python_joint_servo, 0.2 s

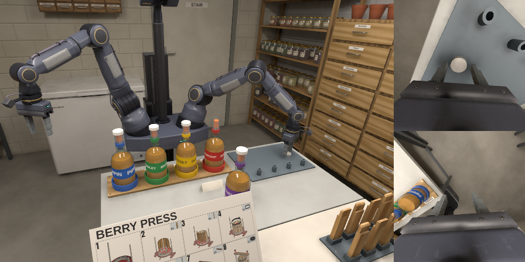R joints -18 9 -75 91 -2 70 -26, 280 -541 1032, 0 0 -100, -49 -87 0, 60. L joints 29 49 -41 76 25 48 -42, 364 610 773, -1 0 -100, 45 -89 0, 57. Torso joints 492. Base. Camera 1269 -270 1447, -84 32 -43, 34 94 2
right.servo_j([-0.311, 0.162, -1.310, 1.586, -0.042, 1.223, -0.446])
right.gripper.move(0.060)
left.servo_j([0.513, 0.858, -0.717, 1.330, 0.436, 0.834, -0.740])
left.gripper.move(0.057)
torso.move(0.492)
base.move(0.000, 0.000, 0.000)

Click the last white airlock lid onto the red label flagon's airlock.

left.servo_j([0.527, 0.874, -0.704, 1.326, 0.444, 0.816, -0.746])
